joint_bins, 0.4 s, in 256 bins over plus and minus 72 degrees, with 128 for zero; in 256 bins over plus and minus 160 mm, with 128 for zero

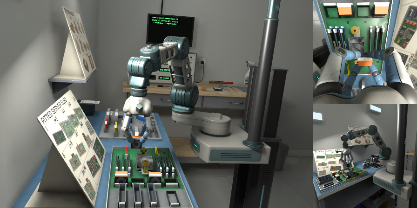R joints 23 -77 24 87 0 70 100, 456 274 126, 0 -1 -100, 70 -71 0, 37, tips 0 -28 156, 29 0 157, 0 28 157, -29 0 156. Torso joints 569. Base. Camera 513 1277 486, -12 -97 -22, -99 11 7

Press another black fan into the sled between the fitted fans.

101 146 146 103 128 135 137 36 128 128 128 128 128 128 128 128 128 128 128 128 128 128 128 128
